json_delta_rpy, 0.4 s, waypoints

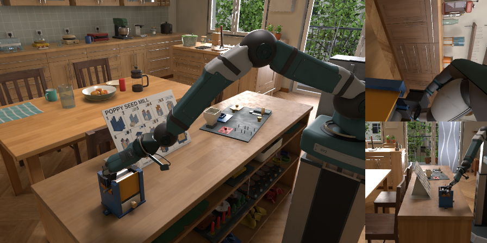R 576 -538 971, 2 -70 -71, 99 -9 12, 9, tips 15 29 124, 15 62 126, 7 45 63. Base. Camera 932 106 1474, -67 -61 -42, -67 74 1

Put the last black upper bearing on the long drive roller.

{"arm": {"position": {"x": 2.0, "y": -0.3, "z": -3.7}, "rotation": {"roll": 0.1, "pitch": -0.1, "yaw": 0.2}, "grip": 0.00, "thumb": {"thumb_x": 0.9, "thumb_y": 11.4, "thumb_z": -2.9}, "index": {"index_x": 1.5, "index_y": -10.7, "index_z": -3.1}, "middle": {"middle_x": 0.0, "middle_y": 0.1, "middle_z": 0.0}}, "base": {"forward": 0.3, "left": 0.0, "turn_left": 0.0}}
